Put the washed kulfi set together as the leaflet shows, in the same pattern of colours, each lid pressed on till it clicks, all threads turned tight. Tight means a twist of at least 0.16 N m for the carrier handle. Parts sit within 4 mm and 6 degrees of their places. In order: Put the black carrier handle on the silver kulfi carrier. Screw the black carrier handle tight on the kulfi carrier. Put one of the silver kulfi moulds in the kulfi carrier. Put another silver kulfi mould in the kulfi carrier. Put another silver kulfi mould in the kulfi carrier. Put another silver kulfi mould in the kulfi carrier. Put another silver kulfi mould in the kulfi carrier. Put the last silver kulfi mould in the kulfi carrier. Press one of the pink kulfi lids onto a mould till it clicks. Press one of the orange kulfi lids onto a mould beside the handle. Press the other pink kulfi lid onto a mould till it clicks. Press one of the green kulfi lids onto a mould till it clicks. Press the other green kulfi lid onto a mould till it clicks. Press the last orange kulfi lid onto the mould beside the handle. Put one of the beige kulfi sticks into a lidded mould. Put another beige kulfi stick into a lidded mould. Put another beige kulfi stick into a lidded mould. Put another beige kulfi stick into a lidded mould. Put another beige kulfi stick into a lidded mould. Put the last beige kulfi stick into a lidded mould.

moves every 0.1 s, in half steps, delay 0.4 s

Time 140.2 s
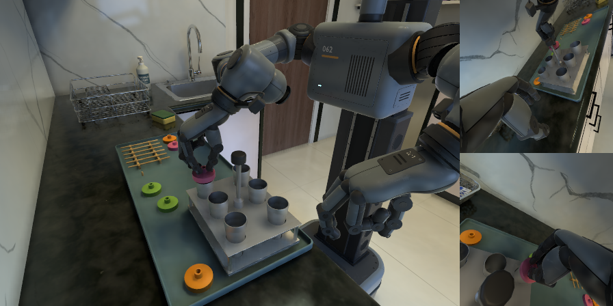C529 R482576370501600500401501484006t517529623i524551624m506553624r486543557e497542463 L545571319500600501600500491054t517489624i527418625m506418624r487460567e650503347

R501520502
R501526502
R501530502t501507498i500497499m500497499
R498530501t501509498i500497499
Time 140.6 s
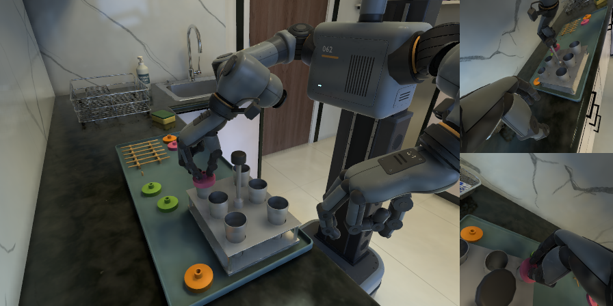C529 R482580370503600500401503484006t517529623i524551624m506553624r486543557e497544464 L545571319500600501600500490054t517489624i527418625m506418624r487460567e650503347

R498530501503500497500r500500499
Rt501510498i500496499m500497499
hold
R501526502t501505499i500498499m500499499
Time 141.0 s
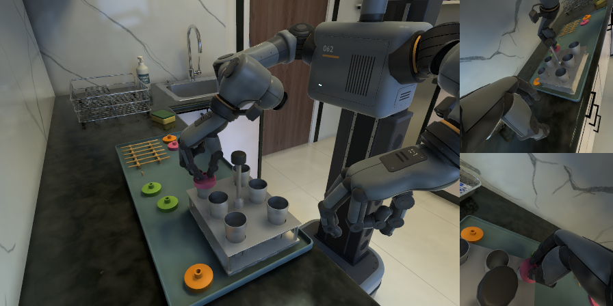C529 R482580370502600499401502484006t516529623i524550624m506552624r486543557e497545464 L546571320499600501600501490054t517489624i527418625m506418624r487460567e650503347

R501522502t500501500i500501500m500501500r500500501
R501518502t500499500i500502500
R501512502t500498500i500503500m500502500
R501508502t500497500i500503500m500503500
R500502500t500497500i500504500m500504500
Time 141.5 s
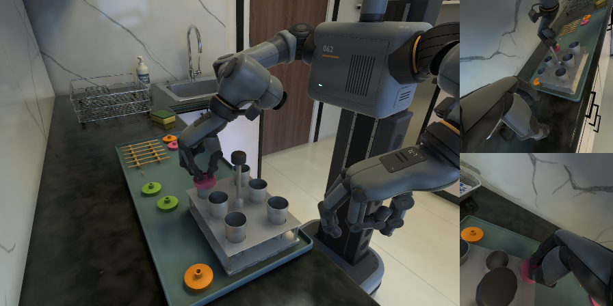C529 R482580370503600499401503484006t516528623i524550624m506551624r486543556e497545464 L546571320499600501600501490054t517489624i527418625m506418624r487460567e650503347

R496490509502498499500t500491500i501515501m500514501r500499503
R490470524500494500500t500489500i502524501m500515501r500499505
R480466552500488500500t500494500i502517501r500499505e469484557
R463482590501478502500t501500500i501507500r500499505
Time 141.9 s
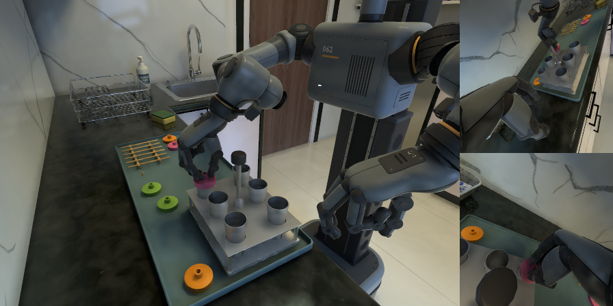C529 R482580370504600500401503484009t516527623i524551623m506553623r486543557e497545464 L545571319500600501600500490054t517489624i527418625m506418624r487460567e650503347

R452498614501472502500t500504500i500499500r500499504
R449506621500470500500t500506500m500501500r500499504
R449510621500470500500t500504500
R451514618500470500500e503490649
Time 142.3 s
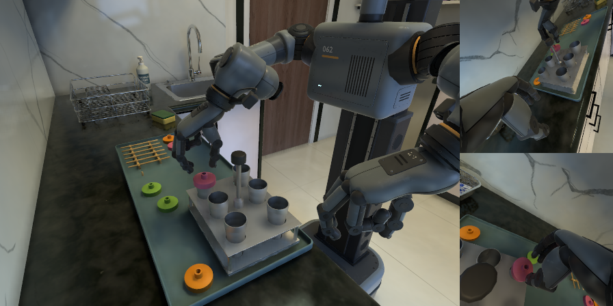C529 R480576375504600500402504479036t516517623i526571624m506568624r487542562e493543470 L545571319500600501600501490054t517489624i527418625m506418624r487460567e650503347

R451516618500470500500e517478645
R451518618500470500500e530466641
R451520618501472502500
R451520618501472502500
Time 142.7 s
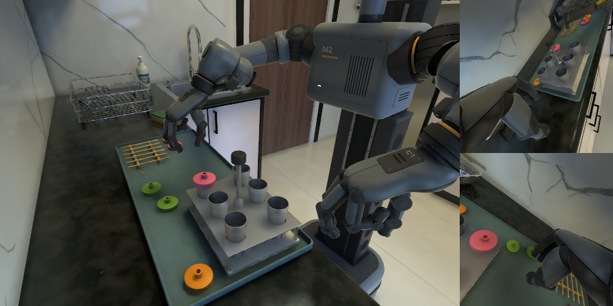C529 R469576401502600501409502458031t517522623i526570624m506570624r487540566e488545501 L545571319500600501600500490054t517489624i527418625m506418624r487460567e650503347

R451522618500470500500
R452526616498470501500
R450528616498472501500
R450532614501472502500
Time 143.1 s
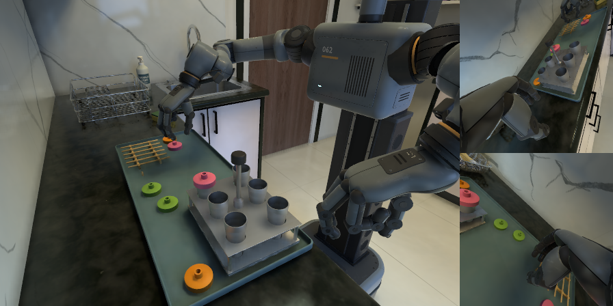C529 R459580427501600501421501439030t517523623i526570624m506570624r487540567e494538531 L545571319500600501600500490054t517489624i527418625m506418624r487460567e650503347

R459534595501476502500
R471538567500482500500
R483532536500488500500
R494516514
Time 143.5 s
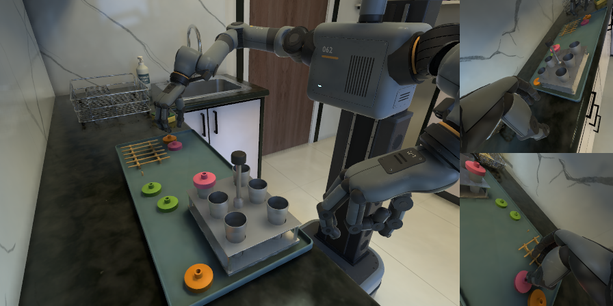C529 R448586453500600501437501423030t517523623i526570624m506570624r487540567e506524549 L545571319500600501600500490054t517489624i527418625m506418624r487460567e650503347

R499504504 L500500500
hold
hold
R496518495t500504500i500496500m500495500
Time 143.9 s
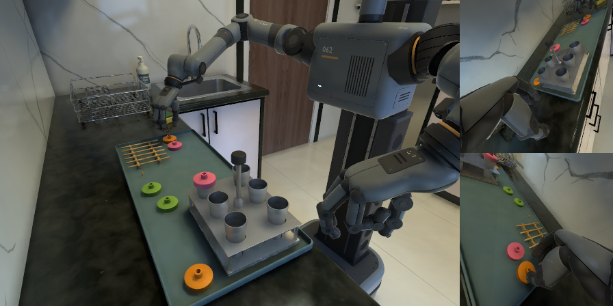C529 R442593468499600500449500414030t517523623i526570624m506570624r487540567e510518552 L545571319500600501600500490054t517489624i527418625m506418624r487460567e650503347

R494536493501500502500
R496538495t500504500i500496500
R498526499t500504500i500496500m500495500
R500512500i500496500m500495500
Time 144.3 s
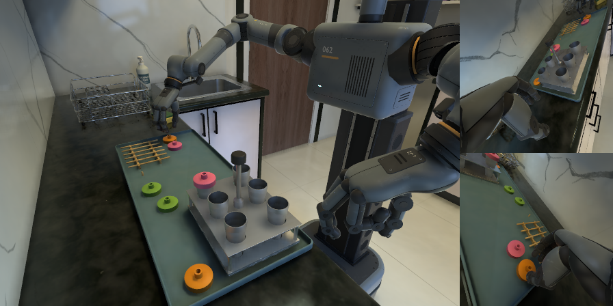C529 R442594469499600501449500414030t517523623i526570624m506570624r487540567e510518553 L545571319500600501600500490054t517489624i527418625m506418624r487460567e650503347

Rt500503500i500496500m500495500
Rt500504500i500496500m500495500
Rt500504500i500496500m500495500
Rt500504500i500496500m500495500
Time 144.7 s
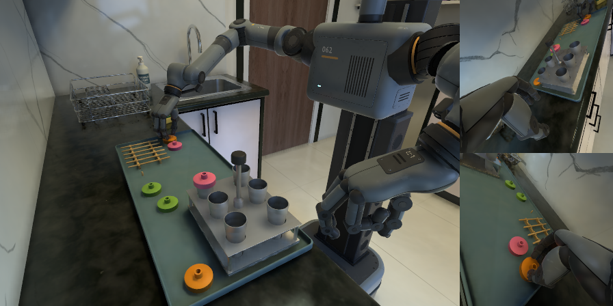C529 R441601468498600501449500414021t517528623i525565624m506565624r487540567e509523552 L545571319500600501600500490054t517489624i527418625m506418624r487460567e650503347

Rt500504500i500495500m500495500
Rt500499500i500495500m500500499
Ri500495500m500501499
Ri500495500
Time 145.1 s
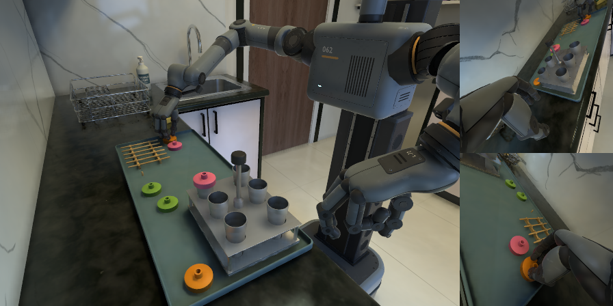C529 R441601467498600501449500414013t517531623i525561625m506559625r487540567e509524552 L545571319500600501600500490054t517489624i527418625m506418624r487460567e650503347

Rt500506499i500499500m500497500
R502496499i500500499m500496500r500500497
R505472494500498500500
R508444483500496500500t501506499i500498499m500496499r500500497
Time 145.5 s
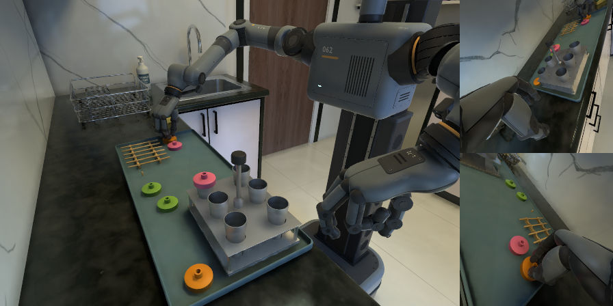C529 R441601467498600501449500414008t517532624i524555625m506557624r487540567e509524552 L545571319500600501600500490054t517489624i527418625m506418624r487460567e650503347

R520428455500494500500i500497499m500495498r500500497
R536426423500490500500t500507498r500500497e485498485
R545436404500490500500r500500497
R547450397500490500500r500500497
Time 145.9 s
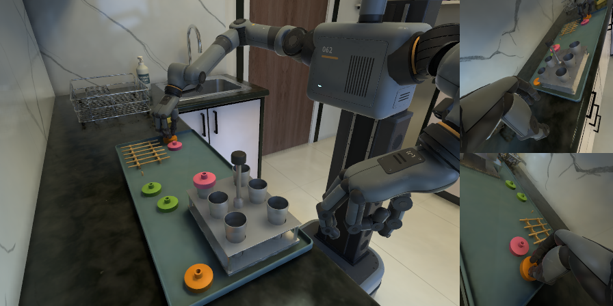C529 R441599467498600501450500414006t517533624i524555624m506557625r487540565e509522552 L545571319500600501600500490054t517489624i527418625m506418624r487460567e650503347

R550460392499490498500r500501498
R549466390499490498500m500495497r500501498
R551470388500490500500
R551474388498492501500e455534417
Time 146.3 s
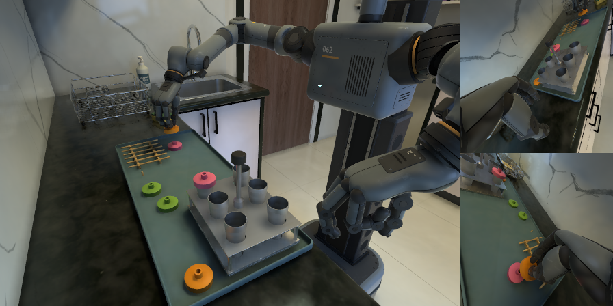C529 R448584452498600501455500411005t517534624i524554624m506556625r487540561e506522549 L545571319500600501600500490054t517489624i527418625m506418624r487460567e650503347

R553478387498492501500 Le498496501
R553482389500490500500
R555484386498490501500t501508498i500497499m500495498r500501499
R553488387498490501500t501507498i500498499
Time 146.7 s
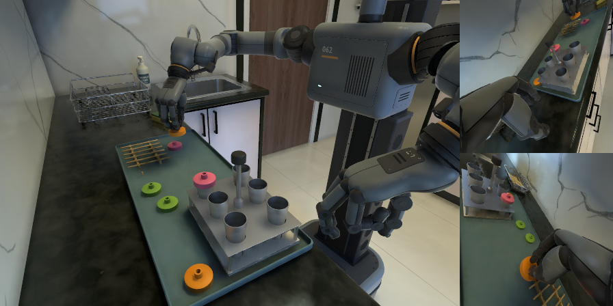C529 R458576428499600501461500408005t517534624i524554624m506556625r487541559e496533536 L545571319500600501600500490054t517489624i527418625m506418624r487460567e650503347

R552488385498490501500t501508498i500497499
R553490387500490500500t500509498m500494498r500501499
R553494387500490500500t500509497m500494497
R551498388498492501500
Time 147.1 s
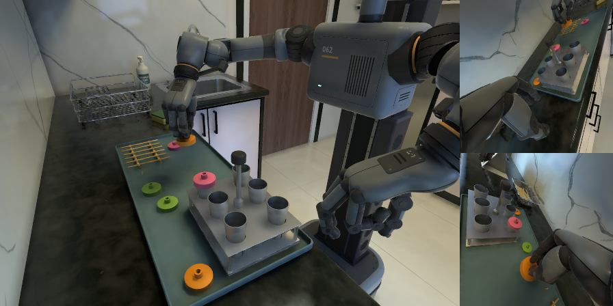C529 R470572404499600501468500405005t517534624i524554624m506556625r487542558e488538515 L545571319500600501600500490054t517489624i527418625m506418624r487460567e650502347

R551502388498492501500
R549508394498492501500e529490400
R536518421496494501500
R521524450496496501500
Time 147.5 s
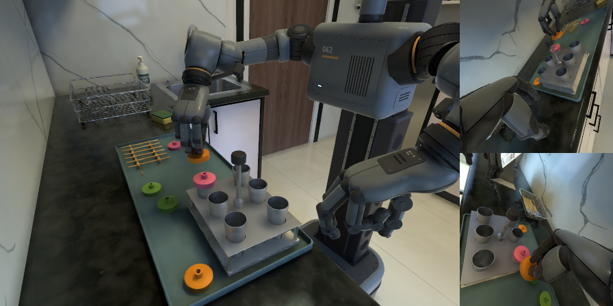C529 R481570378499600501475501403005t517534624i524555624m506556625r486543557e487540490 L545571319500600501600500490054t517489624i527418625m506418624r487460567e650502347

R508518479
hold
R497502503t500507498
Rt500506499i500498500m500495498
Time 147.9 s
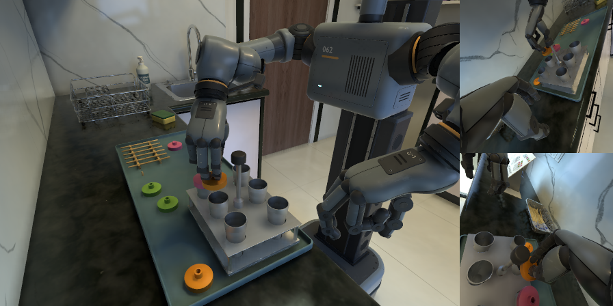C529 R491572356499600501480501402005t517534623i524554624m506556625r486543557e493539469 L545571319500600501600500490054t517489624i527418625m506418624r487460567e650503347

Rr500499500
R502508501502500499500i500498499r500499501
R503514503t500507498
R501518504502500501500
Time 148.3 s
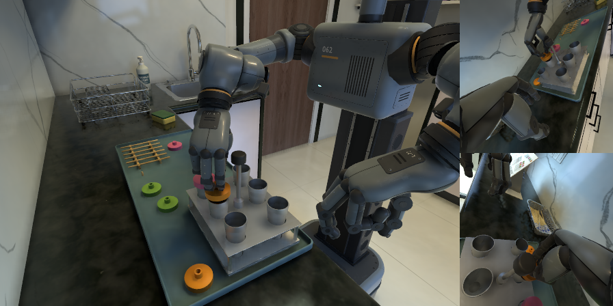C529 R492574353499600500481500402005t517534623i524554624m506556625r486543557e494540466 L545571319500600501600500490054t517489624i527418625m506418624r487460567e650503347

R501520502
R500520500
R500520500
R502524499
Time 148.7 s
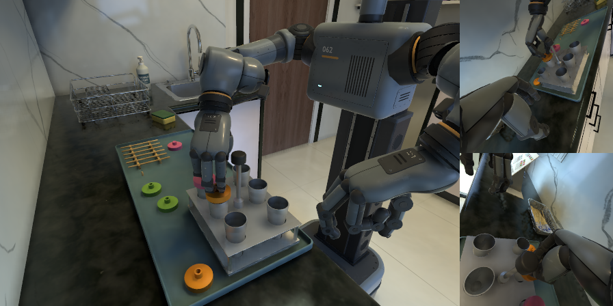C529 R492576354499600501481501402005t517533624i524554624m506556625r487542558e494541467 L545571319500600501600500490054t517489624i527418625m506418624r487460567e650503347

R502528501t500508498m500494497
R502528501502500499500t500509497r500500499
Rt501510497i500497499m500495498
Rr500501499
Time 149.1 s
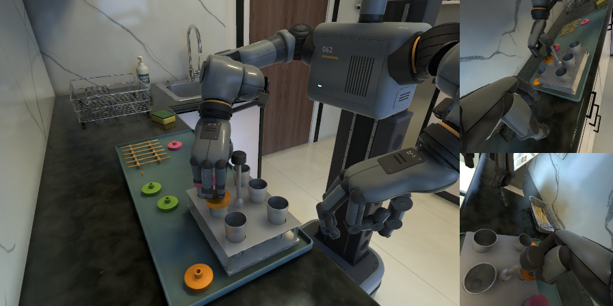C529 R492580354499600501481501402005t517534624i524554624m506556625r487542558e495542467 L545571319500600501600500490054t517489624i527418625m506418624r487460567e650503347

hold
hold
R500530500
R500532500
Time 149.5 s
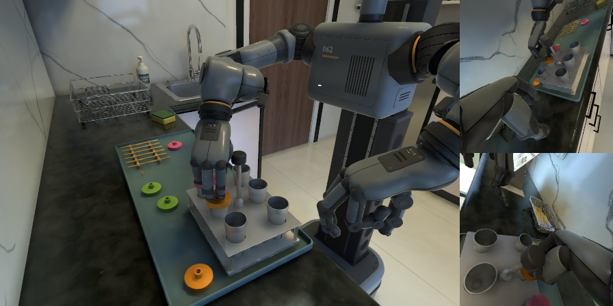C529 R492580354500600501482501402005t517533623i524554624m506556624r487542557e495543466 L545571320500600501600501490054t517489624i527418625m506418624r487460567e649502347

R501534502
R500538500
hold
hold
R500532500t500505499i500498499m500497499
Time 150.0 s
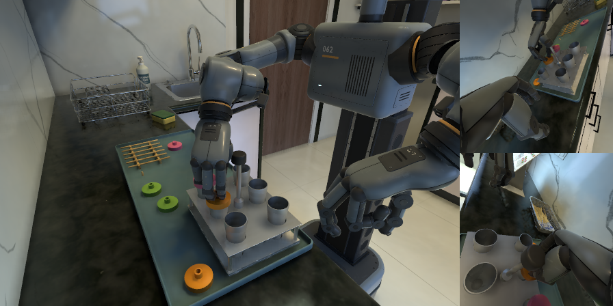C529 R492580354500600501482501402005t517534623i524554624m506556625r486543557e495543466 L546571320500600501600501490054t517489624i527418625m506418624r487460567e649503347

R500526500t500499500i500499500m500499500
R500518500i500501500m500501500
R500512500t500498500i500502500m500502500
R501506502t500498500i500504500m500503500
R501496504t500497500i500504500m500504500
R498476509t500490500i501513500m500512500r500499504
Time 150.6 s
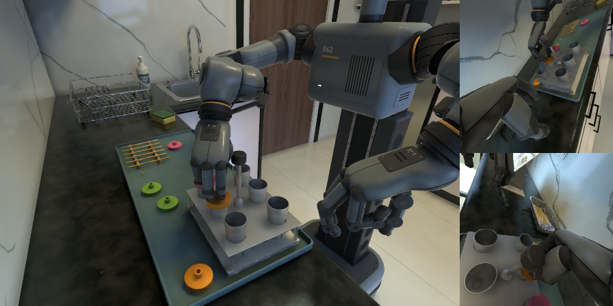C529 R492580354500600501482501402005t517533623i524554624m506556624r486543557e495543466 L546571320500600501600501490054t517489624i527418625m506418624r487460567e650503347

R492456523499502502500t500487500i501514500m500513500r500498506
R475460559499506502500t500490500i501510500m500509500r500497507e474486553
R460480593500510500500t500498500r500498506e466492591
R451498610499512498500t500502500e470504604
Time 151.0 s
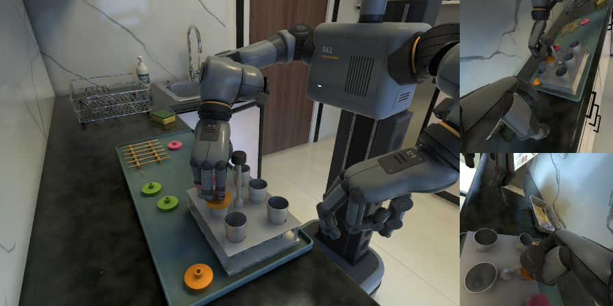C529 R492580354500600502481502402010t517531623i524557624m506559624r486543557e495542467 L545571319500600501600500490054t517489624i527418625m506418624r487460567e650503347

R447506613500510500500
R449512612502510499500r500500501
R452514609502510499500
R452518609500510500500r500500501
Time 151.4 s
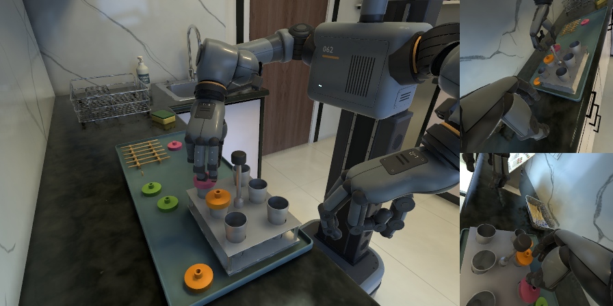C529 R488573365499600501477501403033t517520623i526570624m506570624r487540564e490540478 L546571319500600501600501490054t517489624i527418625m506418624r487460567e650502347

R451520610500512500500
R449522611502512499500e519482603
R451524610502510499500e526474599
R452524608500510500500e531468593
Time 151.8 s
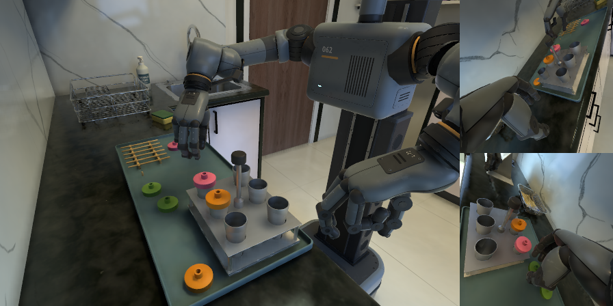C529 R477575390499600501470500405031t517523623i526570624m506570624r487540566e487542502 L545571319500600501600500490054t517489624i527418625m506418624r487460567e650503347

R454526607500510500500
R454528607501510498500
R451530606500510500500
R453536605500512500500
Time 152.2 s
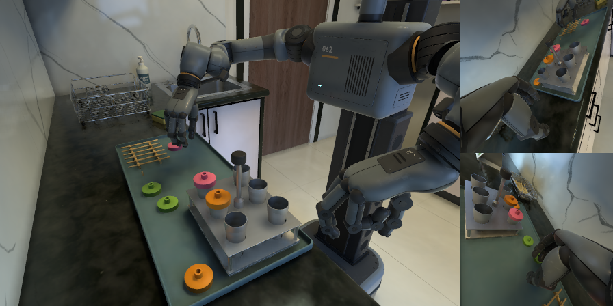C529 R466579414498600501462500408031t517523623i526570624m506570624r487540567e491539525 L545571319500600501600500490054t517489624i527418625m506418624r487460567e649502347

R457538598500510500500
R469538572500508500500
R479536543502506499500
R489524520
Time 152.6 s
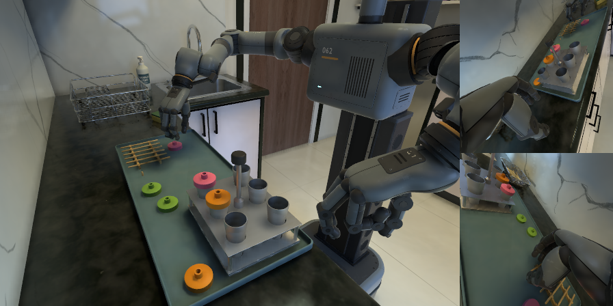C529 R456585437498600500455499411031t517523623i526570624m506570624r487540567e500530543 L545571319500600501600500490054t517489624i527418625m506418624r487460567e650503347

hold
hold
hold
hold
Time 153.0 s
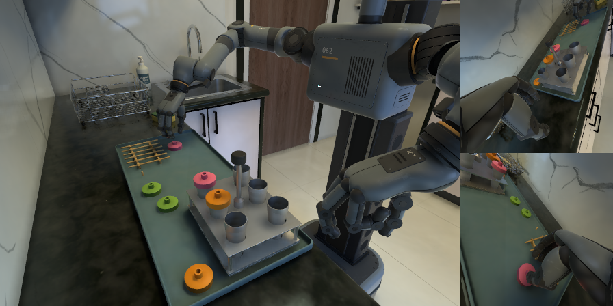C529 R449593454498600500450500414031t517523623i526570624m506570624r487540567e506525550 L545571319500600501600500490054t517489624i527418625m506418624r487460567e650503347

hold
R496518499498500501500t500504500i500497500m500495500
R494532500
R496532501
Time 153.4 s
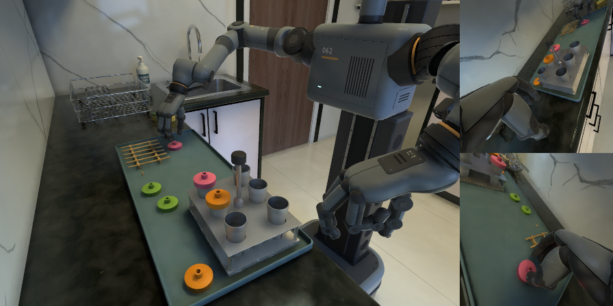C529 R449595454499600501449500414031t517523623i526570624m506570624r487540567e506525550 L545571319500600501600500490054t517489624i527418625m506418624r487460567e650503347

R498522501t500503500i500497500m500495500
R500512500t500503500m500495500
Rm500495500
Rt500503500i500497500m500495500
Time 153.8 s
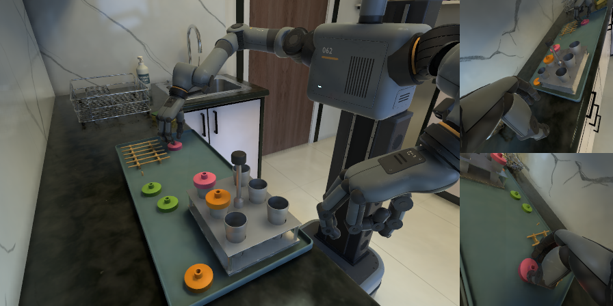C529 R448599454498600500449499414024t517526623i525567624m506566624r487540567e506527549 L545571319500600501600500490054t517489624i527418625m506418624r487460567e650503347

Rt500504500m500495500
Ri500497501m500495500
Rt500504500i500497501m500495500
Rt500504500i500496500m500499500
